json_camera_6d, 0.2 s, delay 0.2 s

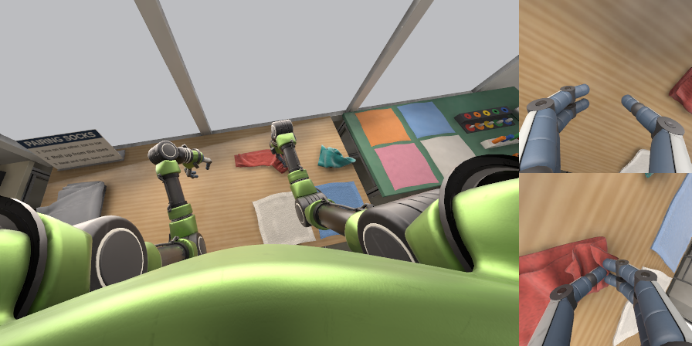R 137 -49 913, 38 69 61, 60 32 -73, 0, tips 0 -7 146, 12 5 147, -12 4 147. L -279 -11 827, -1 41 91, 85 -48 22, 45, tips 0 32 145, 12 -31 146, -12 -31 146. Base. Head -5 66. Camera 1653, 0 -41 -91
{"right": {"position": [0.137, -0.049, 0.913], "rotation": [0.703, -0.648, 0.292, 0.599, 0.318, -0.735], "gripper": 0.000, "thumb": [0.000, -0.007, 0.146], "index": [0.012, 0.005, 0.147], "middle": [-0.012, 0.004, 0.147]}, "left": {"position": [-0.279, -0.011, 0.827], "rotation": [-0.531, -0.776, 0.342, 0.848, -0.482, 0.222], "gripper": 0.045, "thumb": [0.000, 0.032, 0.145], "index": [0.012, -0.031, 0.146], "middle": [-0.012, -0.031, 0.146]}, "base": [0.000, 0.000, 0.000], "head": [-0.087, 1.150]}

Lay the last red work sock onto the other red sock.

{"right": {"position": [0.131, -0.053, 0.917], "rotation": [0.704, -0.649, 0.289, 0.574, 0.279, -0.770], "gripper": 0.000, "thumb": [0.000, 0.010, 0.137], "index": [0.012, -0.009, 0.140], "middle": [-0.012, -0.008, 0.141]}, "left": {"position": [-0.279, -0.011, 0.827], "rotation": [-0.531, -0.776, 0.342, 0.848, -0.482, 0.222], "gripper": 0.046, "thumb": [0.000, 0.031, 0.145], "index": [0.012, -0.031, 0.146], "middle": [-0.012, -0.031, 0.146]}, "base": [0.000, 0.000, 0.000], "head": [-0.086, 1.150]}
